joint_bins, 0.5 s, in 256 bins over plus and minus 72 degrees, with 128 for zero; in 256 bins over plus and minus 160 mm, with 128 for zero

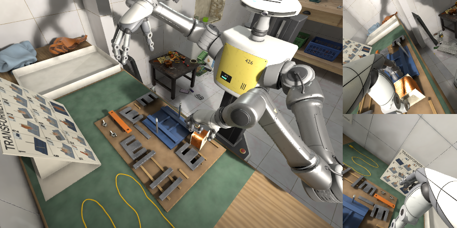R joints 106 65 -57 95 -93 98 -126, 572 -159 325, 0 0 -100, 100 0 0, 104, tips 9 -10 133, 25 112 135, 7 113 135, -11 113 131. L joints 55 52 -27 133 92 -84 6, 496 104 86, 0 0 -100, -21 98 0, 61, tips 12 -12 134, 26 -90 135, 6 -89 135, -11 -43 71. Torso joints 565. Base. Camera 844 303 602, -46 -49 -74, -75 66 3

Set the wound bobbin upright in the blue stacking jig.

128 128 128 128 128 128 128 255 128 128 128 128 128 128 128 128 128 128 128 128 127 128 128 128 127 128 128 124 129 123 128 128 132 128 128 132 128 128 128 128 128 128 128 128
